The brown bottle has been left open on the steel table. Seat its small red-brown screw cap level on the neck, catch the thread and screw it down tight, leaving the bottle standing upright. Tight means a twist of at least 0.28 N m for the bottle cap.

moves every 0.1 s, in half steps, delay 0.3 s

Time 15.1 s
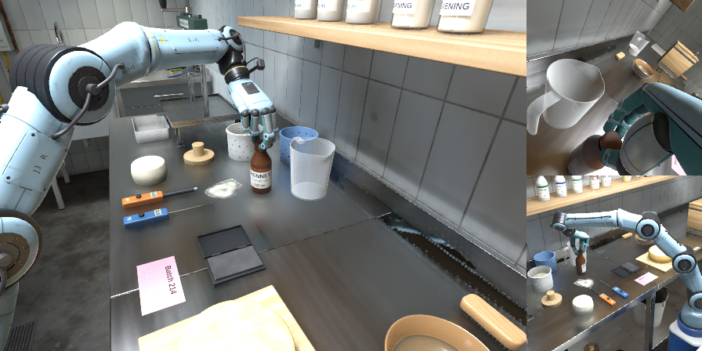C529 R496579441504600499557497418023t518533648i529573649m506575649r488551566l474549560e423525367

R500502500t500502500i500499500m500499500
Rt500499500i500501500m500501500
R500498500
R500488500499490498500t500500499i500501500m500501500
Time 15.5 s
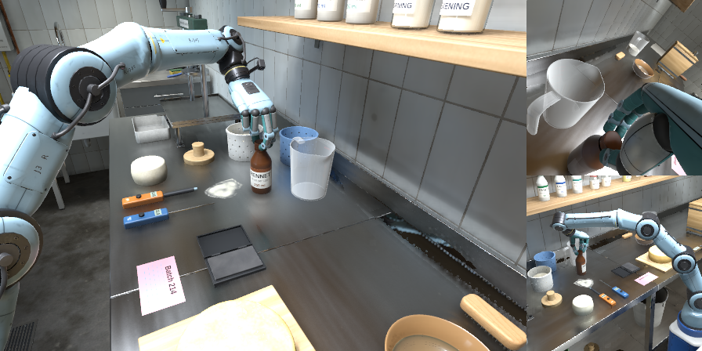C529 R496579441504600499557497418023t518533648i529573649m506575649r488551566l474549560e423526368

R500476500499476498500
R499464498502460499500t500497500i500504500m500504500
R499458498502450499500t500494500i499511499m500509499r500498505l501498504
R500464500500454500500t500492500i499513499m501511499r500498504l500499503
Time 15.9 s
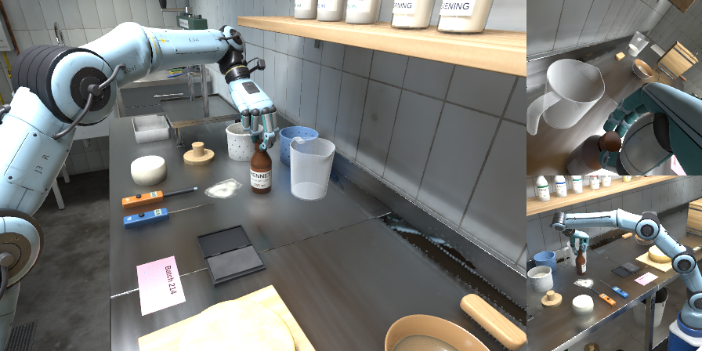C529 R496579441504600499557497418028t518530648i529575650m506577649r488551566l474549560e423526368

R500474500500462500500i499510500m501509500r500498508l501498507
Rr500499505l500499504
R499492498r500500504
Rr500500502l500500502
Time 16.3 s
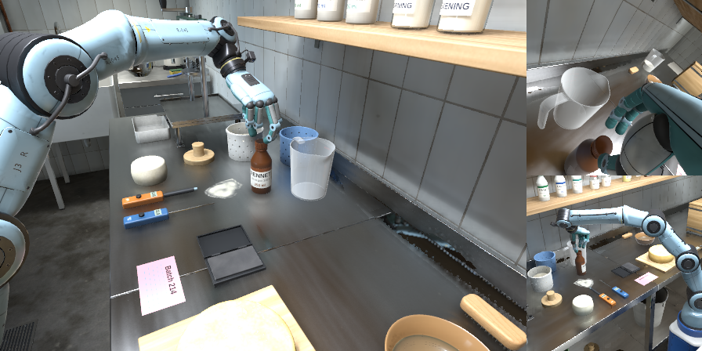C529 R496574441504600500573497432039t517526648i529582649m506584649r488550569l474548562e419520361

Rr500500502
Rr500500502l501500502
Rr500500502l501500502
Rt501501501i500501500
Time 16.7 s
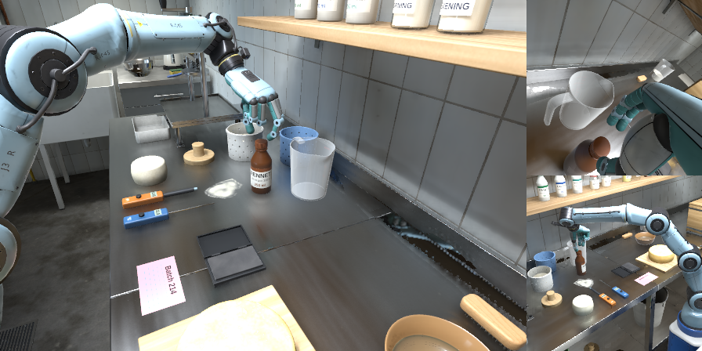C529 R496571441504600500581497442050t517521648i528589649m507590649r488549575l474547568e417519358

Rt519509501i501513500m500505502r500499502
Rt548531492i502540494m500525504r500497517l501498506
Rt560556474i503561481m499556497r496527555l496508534
Rt542572454i502559472m498571481r491588557l485548552
